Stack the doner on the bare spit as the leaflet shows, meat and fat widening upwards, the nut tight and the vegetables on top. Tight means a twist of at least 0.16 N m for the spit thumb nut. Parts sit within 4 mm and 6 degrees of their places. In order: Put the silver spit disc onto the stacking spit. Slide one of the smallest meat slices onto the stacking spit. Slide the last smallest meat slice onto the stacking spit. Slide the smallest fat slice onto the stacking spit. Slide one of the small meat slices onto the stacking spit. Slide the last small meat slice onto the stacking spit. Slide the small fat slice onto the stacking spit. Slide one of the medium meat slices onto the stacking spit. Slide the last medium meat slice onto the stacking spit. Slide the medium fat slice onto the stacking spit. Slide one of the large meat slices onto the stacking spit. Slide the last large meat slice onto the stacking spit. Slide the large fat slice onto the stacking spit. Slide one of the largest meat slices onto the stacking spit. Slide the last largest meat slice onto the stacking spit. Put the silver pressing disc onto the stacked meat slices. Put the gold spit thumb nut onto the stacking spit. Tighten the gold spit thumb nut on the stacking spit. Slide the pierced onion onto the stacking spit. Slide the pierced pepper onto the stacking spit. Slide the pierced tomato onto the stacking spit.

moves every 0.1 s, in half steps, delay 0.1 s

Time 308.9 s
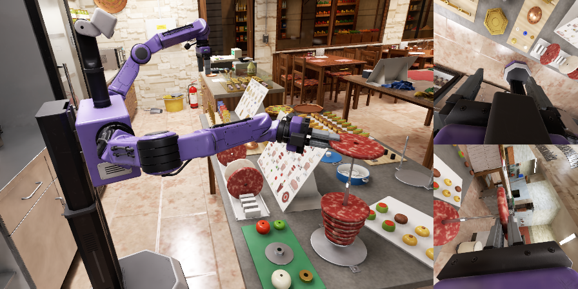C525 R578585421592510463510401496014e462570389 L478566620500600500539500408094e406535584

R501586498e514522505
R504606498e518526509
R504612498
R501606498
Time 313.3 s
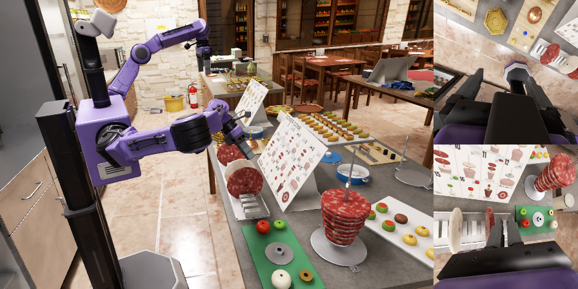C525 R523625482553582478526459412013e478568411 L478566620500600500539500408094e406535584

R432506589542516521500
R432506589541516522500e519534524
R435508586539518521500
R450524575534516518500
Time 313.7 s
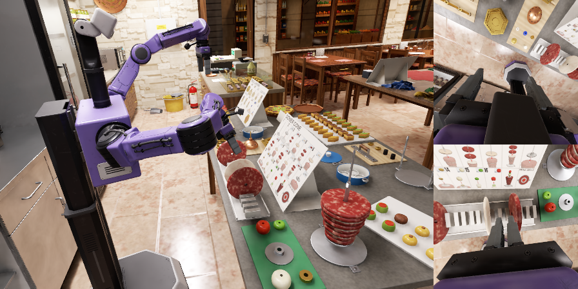C525 R511626497542591493520484403013e481571416 L478566620500600500539500408094e406535584

R469542562527512515500
R490554540516506509500
R506554522
R511544508
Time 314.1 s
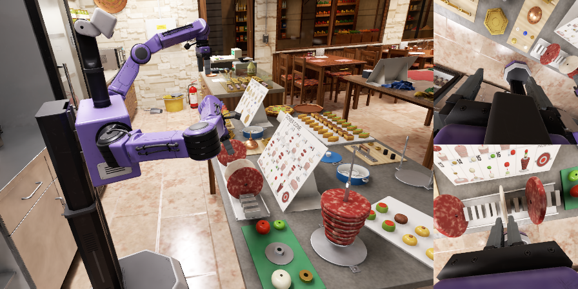C525 R506632506534594504514499401013e484578420 L478566620500600500539500408094e406535584

R508530503
R504516501
hold
hold
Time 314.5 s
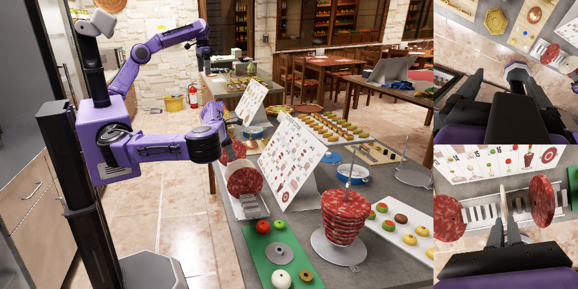C525 R508637507534594504514499401013e485581421 L478566620500600500539500408094e406535584

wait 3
R503508500502500501500
R507518498
R513536499
R517546500
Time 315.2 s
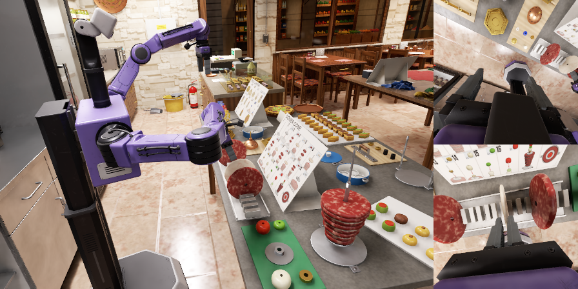C525 R508639507534594505514500401013e485582420 L478566620500600500539500408094e406535584

R516546502
R513536502
R509520502
R503510500
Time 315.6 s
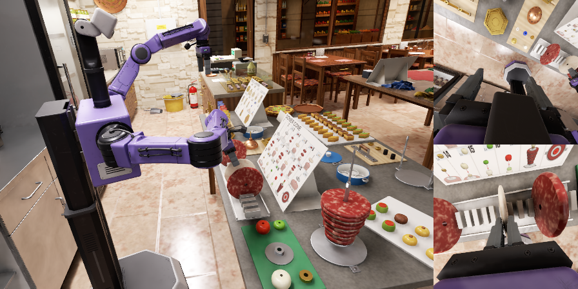C525 R511646507533594505514500401013e485585421 L478566620500600500539500408094e406535584

hold
R498500499500502500487
hold
hold
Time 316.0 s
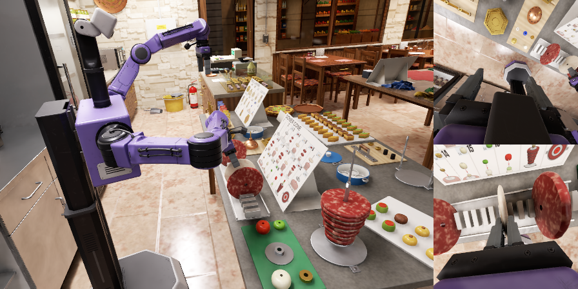C525 R511647507534594505514500401008e485586421 L478566620500600500539500408094e406535584

hold
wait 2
R500484500
R500464500
R502432501
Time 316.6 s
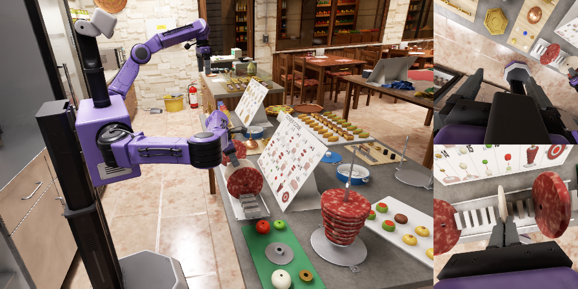C525 R511645507533594505514500401007e485585421 L478566620500600500539500408094e406535584

R504406501
R506380502
R509366502
R511358498498498499500
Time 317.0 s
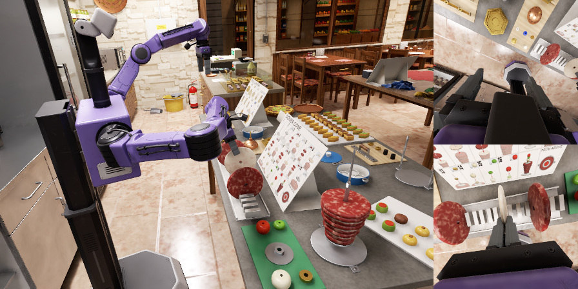C525 R512630507533594505514500401007e484579421 L478566620500600500539500408094e406535584

R515362493495498496500
R526382475486494492500
R536410454477488488500e481448499
R547440435467484484500
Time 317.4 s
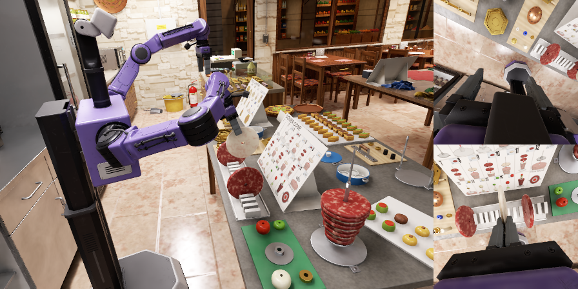C525 R515608505536593501516495401007e482567422 L478566620500600500539500408094e406535584

R552458426461482482500
R554466423458482479500
R554468423458482479500
R554466423458480479500
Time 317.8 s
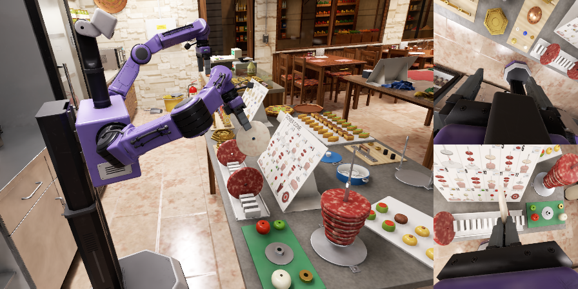C525 R524600493546588486524472407007e478560420 L478566620500600500538500408094e406535584

R554466423458480479500
R554466423458480479500
R554468423458480479500
R554466423458480479500
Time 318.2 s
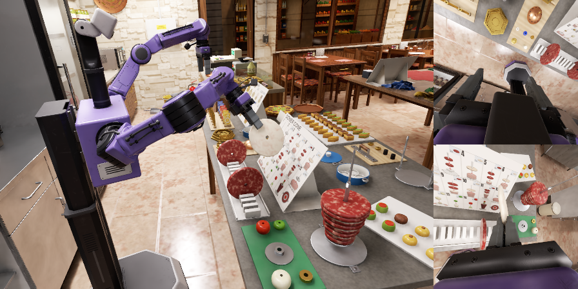C525 R534593478560575471530445422007e473554415 L478566620500600500539500408094e406535584

R554466423458480479500
R554466426458480479500
R554466426458480479500
R553464427458480479500
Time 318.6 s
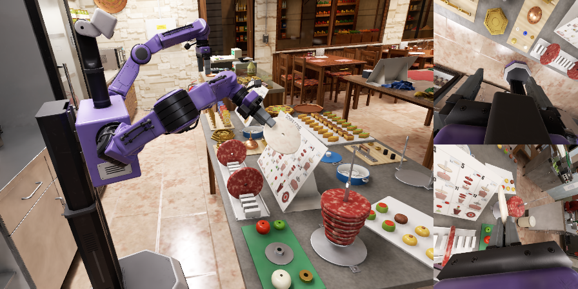C525 R543588467570561463531427439007e470553411 L478566620500600500539500408094e406535584

R553464427458482479500
R552464429459482478500
R553464427459480478500e483524453
R559466419460480480500e481536444
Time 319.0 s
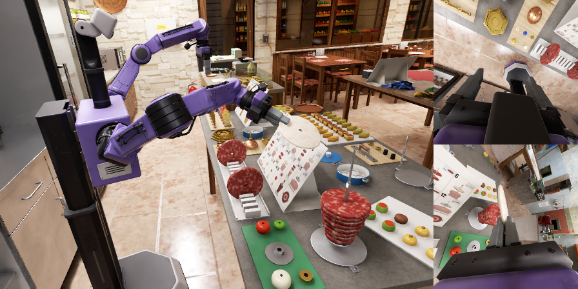C525 R553581453583539459525410465007e466554403 L478566620500600500539500408094e406535584

R567470408461482482500
R576480397467486484500
R580488390475488487500
R580496390483492490500
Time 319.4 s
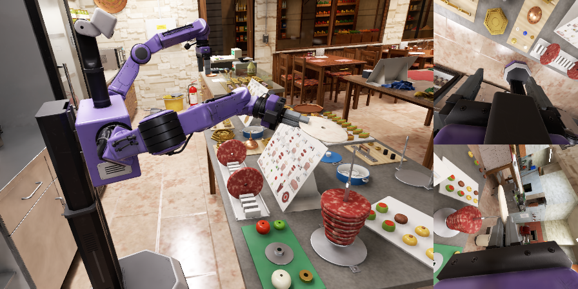C525 R566577436589523461519403486007e463562393 L478566620500600500539500408094e406535584

R574502396486494492500
R555518421489496495500
R534532450
R515534479
